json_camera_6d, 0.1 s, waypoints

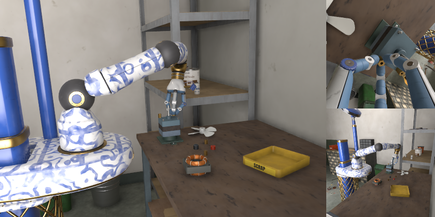R 51 14 1323, -10 99 -4, -91 -11 -40, 9, tips 0 -12 145, 11 7 147, -11 7 147. Base. Camera 420, -5 -98 -21
{"arm": {"position": [0.051, 0.014, 1.323], "rotation": [0.397, 0.002, -0.918, -0.912, -0.108, -0.395], "gripper": 0.009, "thumb": [0.000, -0.012, 0.145], "index": [0.011, 0.007, 0.147], "middle": [-0.011, 0.007, 0.147]}, "base": [0.000, 0.000, 0.000]}

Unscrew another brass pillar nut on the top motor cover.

{"arm": {"position": [0.050, 0.015, 1.323], "rotation": [0.286, -0.013, -0.958, -0.953, -0.108, -0.283], "gripper": 0.012, "thumb": [0.000, -0.013, 0.145], "index": [0.012, 0.007, 0.147], "middle": [-0.012, 0.007, 0.147]}, "base": [0.000, 0.000, 0.000]}
